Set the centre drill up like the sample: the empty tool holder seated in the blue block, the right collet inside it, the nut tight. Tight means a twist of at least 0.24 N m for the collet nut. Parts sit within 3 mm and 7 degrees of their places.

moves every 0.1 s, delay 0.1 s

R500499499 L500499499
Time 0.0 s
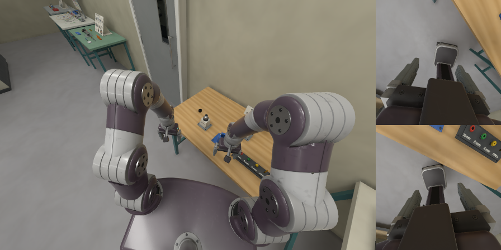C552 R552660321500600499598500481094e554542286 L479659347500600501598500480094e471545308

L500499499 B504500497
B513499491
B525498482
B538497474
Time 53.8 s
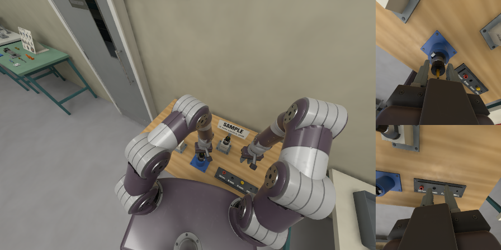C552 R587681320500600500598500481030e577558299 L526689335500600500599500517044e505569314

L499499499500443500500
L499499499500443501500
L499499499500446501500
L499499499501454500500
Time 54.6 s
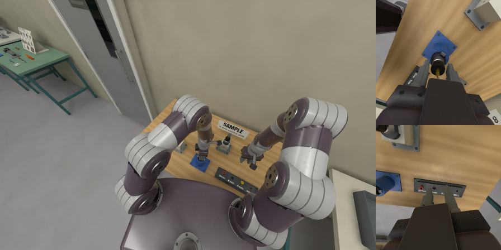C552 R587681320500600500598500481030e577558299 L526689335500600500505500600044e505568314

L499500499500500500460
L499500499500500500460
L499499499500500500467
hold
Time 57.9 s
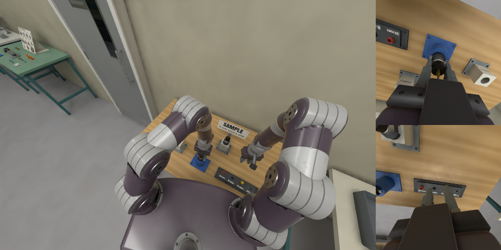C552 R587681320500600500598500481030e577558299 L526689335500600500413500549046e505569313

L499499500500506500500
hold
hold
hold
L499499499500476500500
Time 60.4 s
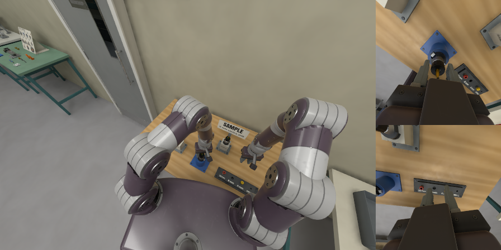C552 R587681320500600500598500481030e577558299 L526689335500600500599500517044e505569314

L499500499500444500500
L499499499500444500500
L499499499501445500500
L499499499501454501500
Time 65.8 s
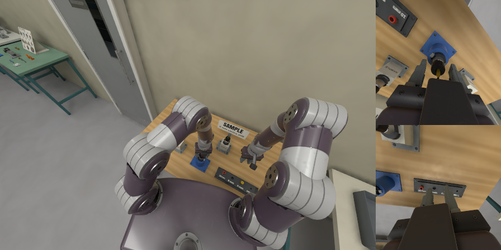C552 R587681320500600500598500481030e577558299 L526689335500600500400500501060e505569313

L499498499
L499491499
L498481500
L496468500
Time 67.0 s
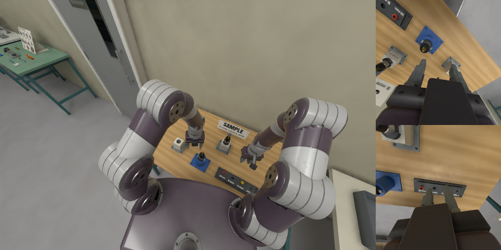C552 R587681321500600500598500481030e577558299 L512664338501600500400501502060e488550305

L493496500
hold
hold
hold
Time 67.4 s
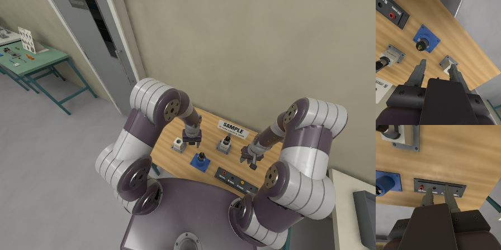C552 R587681321500600500598500481030e577558299 L509662338500600500400500502060e486549304

hold
L499499499
hold
hold
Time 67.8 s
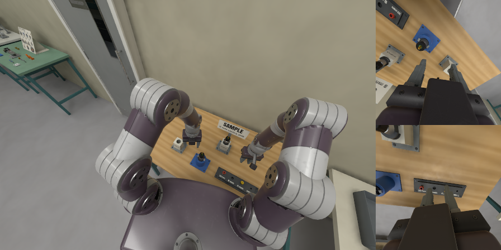C552 R587681320500600500598500481030e577558299 L509662338500600500400500502060e486549304

hold
hold
hold
hold
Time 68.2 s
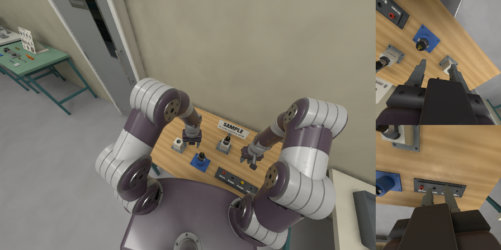C552 R587681321500600500598500481030e577558299 L509662338500600500400500502060e486549304

done
